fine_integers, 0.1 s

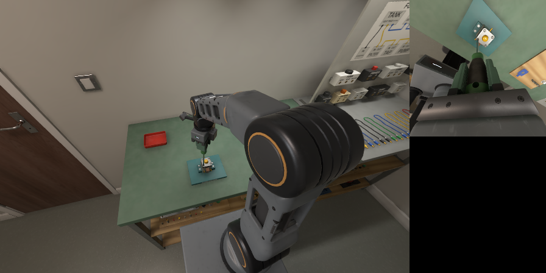R 411 44 233, 0 0 -100, 74 -67 0, 31. Base. Head -15 47. Camera 17 146 715, 66 -18 -73, -26 -97 0
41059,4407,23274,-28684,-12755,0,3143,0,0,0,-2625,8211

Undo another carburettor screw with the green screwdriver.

41057,4348,22965,-24356,-19802,25,2322,0,0,1,-2620,8209
